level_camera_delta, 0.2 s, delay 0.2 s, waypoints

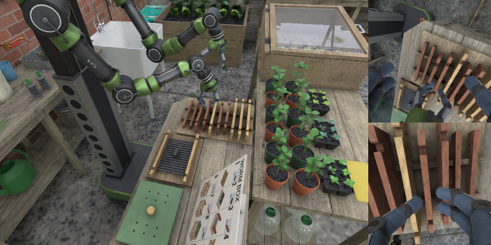R 86 742 867, -6 100 2, -97 -6 25, 19, tips 0 -19 145, 12 17 146, -12 17 146. L 103 611 1009, -32 94 -12, 95 32 -4, 100, tips 0 59 146, 12 -58 147, -12 -58 147. Base. Camera 864, -3 71 70, 100 4 0

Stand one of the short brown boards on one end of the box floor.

R501500504500500500499t500501500i500499500m500499500 L502502506500499500501t500500500i500500500m500500500
